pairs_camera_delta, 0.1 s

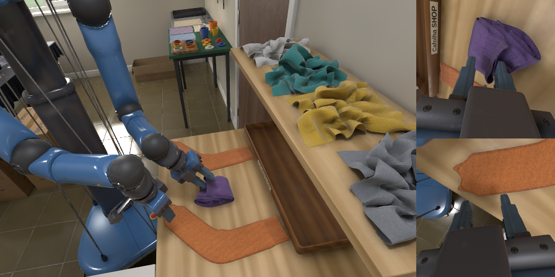R -129 212 655, 20 63 75, 79 35 -51, 45. L -5 138 753, 64 52 56, -74 62 26, 32. Base. Camera 668, -8 -76 -65

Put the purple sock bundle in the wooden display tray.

L: position x=+1 y=-17 z=+5 rotation rx=-0.6 ry=-2.5 rz=+4.1 grip=+12 | base forward=+0 left=+0 turn_left=+0.0
